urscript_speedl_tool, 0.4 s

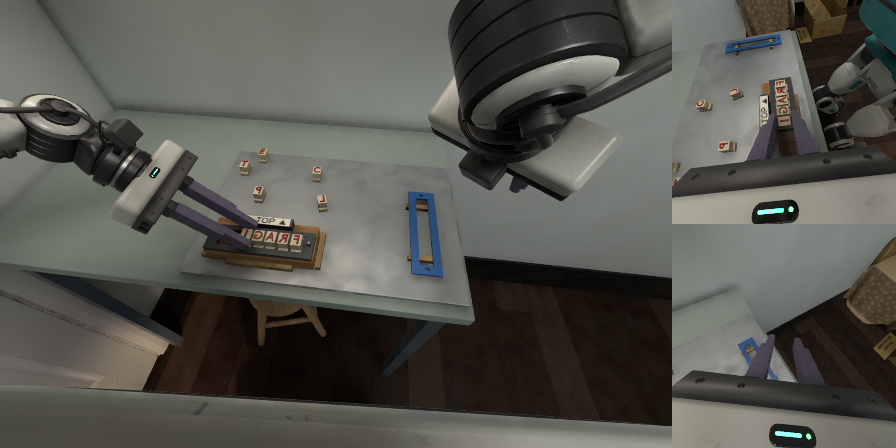R 218 247 265, 49 74 46, 68 0 -73, 35. L -154 377 261, 70 71 -9, -13 0 -99, 28. Base. Camera 442, 0 80 59, 100 0 0

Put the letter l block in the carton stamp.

speedl(in_tool([0.000, 0.000, 0.000, 0.00, 0.00, 0.00]), a=5) # right
rq_move(186) # right
speedl(in_tool([0.105, -0.051, -0.037, 0.11, 0.00, -0.11]), a=5) # left
rq_move(194) # left
set_base([0.000, 0.000, 0.000])
